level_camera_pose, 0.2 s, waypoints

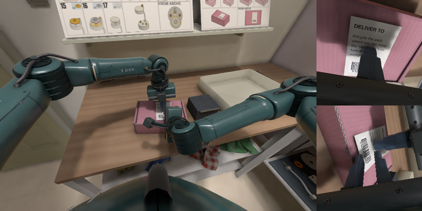R 33 361 318, -15 57 81, -1 -82 58, 19. L 26 381 389, 14 99 -4, 99 -14 3, 0. Base. Head 0 43. Camera 468, 0 68 73, 100 0 0
R508590329485557581499418558019 L507595347514599496599486503000 B500500500 E500500

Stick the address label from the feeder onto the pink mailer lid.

R516587329484563576494422563033 L507596347514599496599486503004
